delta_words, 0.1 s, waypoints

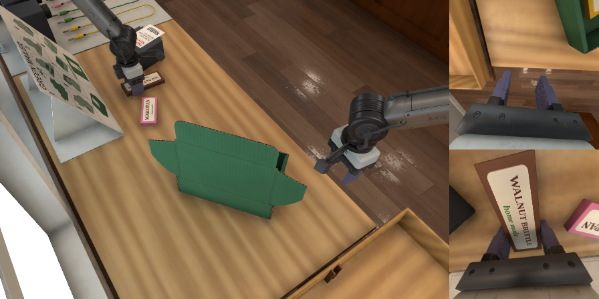R -280 845 888, 0 100 0, 52 0 -86, 54. L 287 696 468, 0 100 -1, -44 1 90, 46. Base. Camera 858, 2 80 60, 100 -2 0

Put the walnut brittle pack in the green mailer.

R up 16 tipaway 0 close 6 L right 0 tipaway 0 B500500500
